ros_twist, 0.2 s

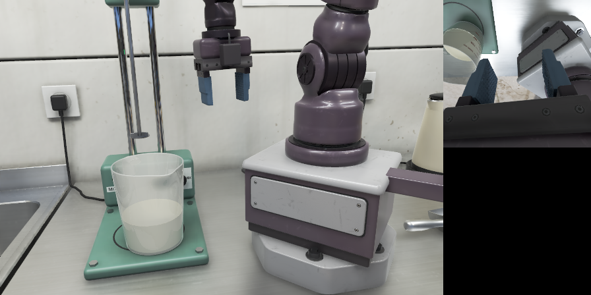R -7 193 264, 4 -1 -100, 83 -56 4, 60. Camera -520 -162 343, 78 56 -28, 57 -82 -3

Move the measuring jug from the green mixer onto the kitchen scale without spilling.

twist: {linear: {x: -0.241, y: -0.079, z: -0.011}, angular: {x: -0.05, y: -0.09, z: 1.00}}
gripper: {position: 0.060}
